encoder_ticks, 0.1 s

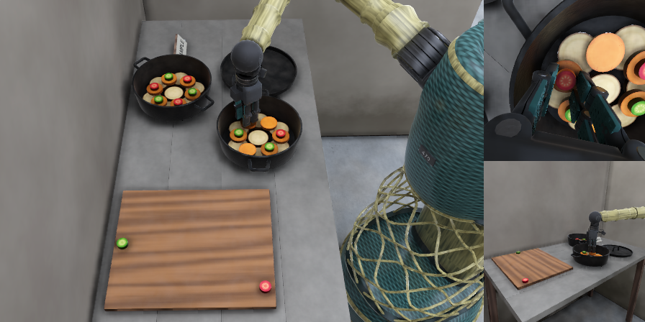R joints 138 81 40 130 -86 -85 36, 521 -420 865, -1 -1 -100, -17 99 0, 28. Torso joints 539. Base. Camera 993 575 1993, -26 -57 -78, -91 42 0
3614,2970,2507,3522,1066,1086,2454,28,539,0,0,2048

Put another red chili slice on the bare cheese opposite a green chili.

3611,2970,2503,3522,1061,1093,2454,28,539,0,0,2048
